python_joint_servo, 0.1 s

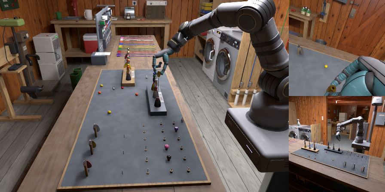R joints -9 29 -66 104 77 68 -63, 457 -213 205, 11 43 -90, 97 -26 0, 5, tips 13 26 105, 13 50 105, 5 37 58. Torso joints 581. Base. Camera 571 638 535, -5 -88 -46, -100 6 0
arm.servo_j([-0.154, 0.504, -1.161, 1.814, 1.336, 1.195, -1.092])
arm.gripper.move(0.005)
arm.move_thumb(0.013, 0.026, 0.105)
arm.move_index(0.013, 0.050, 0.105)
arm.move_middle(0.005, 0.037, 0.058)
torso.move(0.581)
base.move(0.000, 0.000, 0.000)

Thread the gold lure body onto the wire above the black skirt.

arm.servo_j([-0.160, 0.502, -1.161, 1.816, 1.336, 1.190, -1.092])
arm.gripper.move(0.000)
arm.move_thumb(0.013, 0.028, 0.103)
arm.move_index(0.013, 0.048, 0.105)
